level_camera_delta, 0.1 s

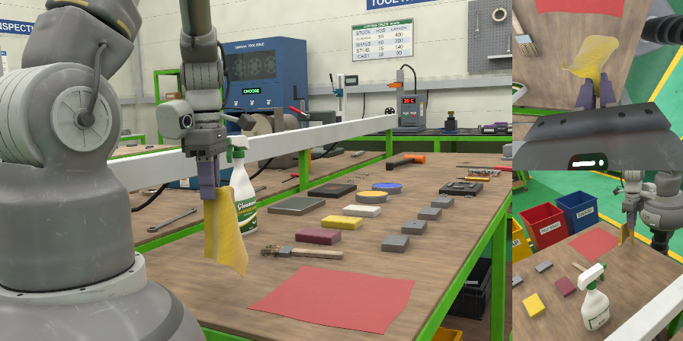R -96 173 934, 0 100 1, -28 1 -96, 14. Camera 1213, -1 14 99, 100 5 0

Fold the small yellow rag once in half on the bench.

R464524513504495500494
